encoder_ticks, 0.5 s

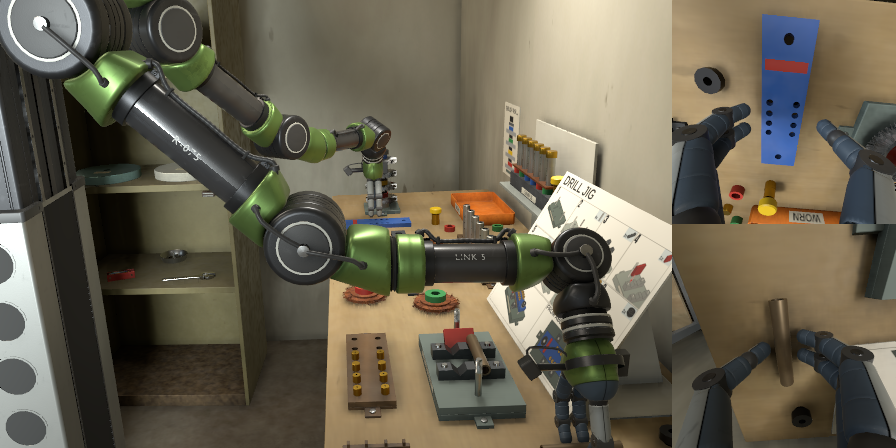R joints 3 39 50 -38 -87 -91, 689 -315 17, 0 3 -100, 0 100 3, 29, tips 0 -24 145, 12 22 147, -12 22 147. L joints 47 45 44 -27 -61 -132, 519 752 53, 0 -3 -100, 4 100 -3, 73, tips 0 46 146, 12 -44 147, -12 -45 147. Torso joints 666. Base. Camera 372 -987 531, 2 96 -29, 100 -3 -4
2081,2490,2614,1610,1057,1012,29,0,-24,145,12,22,147,-12,22,147,2584,2562,2553,1736,1351,549,73,0,46,146,12,-44,147,-12,-45,147,666,0,0,2048

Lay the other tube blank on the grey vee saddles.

2081,2491,2613,1611,1058,1012,0,0,-14,146,12,10,147,-12,12,147,2584,2563,2552,1736,1351,549,74,0,46,145,12,-45,147,-12,-45,147,666,0,0,2048
